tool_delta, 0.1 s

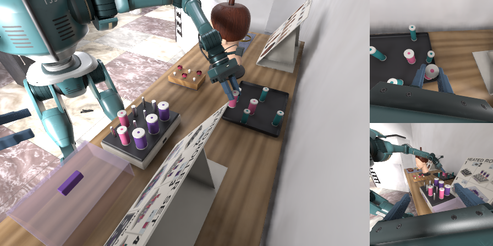R -382 335 315, 79 9 60, 60 -21 -77, 110. L 182 444 561, 44 74 -50, -75 0 -66, 28. Base. Camera 550, 0 73 69, 100 0 0

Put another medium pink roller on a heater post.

R500500500 L522515460491500510493 B500500500
